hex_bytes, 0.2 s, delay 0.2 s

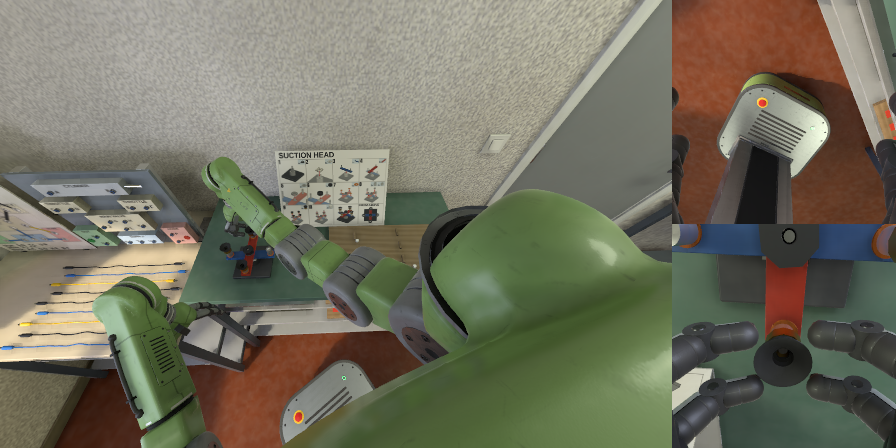R -300 637 468, 0 100 0, -99 0 -12, 27, tips 19 -21 131, 18 21 131, -18 21 130, -18 -21 130. L -386 672 144, 0 100 0, 44 0 90, 126, tips 18 74 147, 18 -74 147, -18 -74 147, -18 74 147. Base. Head -35 52. Camera 742, 0 79 62, 100 0 0

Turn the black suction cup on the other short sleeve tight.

8047FF8077FD8042DFCA2800800800800800800800800800800800800800800800800800800000800800800800800800800800800800800800800800800800800
